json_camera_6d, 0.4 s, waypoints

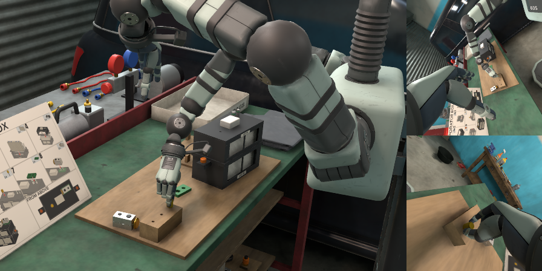R -88 173 1506, -7 93 35, -23 32 -92, 6, tips 13 25 105, 13 51 105, 5 37 55, -8 34 49. L -103 -97 1095, -5 91 42, -12 41 -90, 81, tips 13 10 103, 18 -89 104, 3 -89 105, -11 -90 102. Camera 859, 6 -91 -41
{"right": {"position": [-0.088, 0.173, 1.506], "rotation": [0.970, 0.147, -0.195, -0.234, 0.324, -0.917], "gripper": 0.006, "thumb": [0.013, 0.025, 0.105], "index": [0.013, 0.051, 0.105], "middle": [0.005, 0.037, 0.055], "ring": [-0.008, 0.034, 0.049]}, "left": {"position": [-0.103, -0.097, 1.095], "rotation": [0.992, 0.095, -0.088, -0.119, 0.411, -0.904], "gripper": 0.081, "thumb": [0.013, 0.010, 0.103], "index": [0.018, -0.089, 0.104], "middle": [0.003, -0.089, 0.105], "ring": [-0.011, -0.090, 0.102]}}

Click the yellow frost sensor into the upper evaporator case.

{"right": {"position": [-0.078, 0.100, 1.485], "rotation": [0.953, 0.169, -0.252, -0.295, 0.312, -0.903], "gripper": 0.000, "thumb": [0.014, 0.034, 0.102], "index": [0.014, 0.043, 0.103], "middle": [0.005, 0.037, 0.054], "ring": [-0.008, 0.034, 0.048]}, "left": {"position": [-0.103, -0.097, 1.095], "rotation": [0.992, 0.096, -0.088, -0.119, 0.410, -0.904], "gripper": 0.081, "thumb": [0.013, 0.010, 0.103], "index": [0.018, -0.089, 0.104], "middle": [0.003, -0.089, 0.105], "ring": [-0.011, -0.090, 0.102]}}
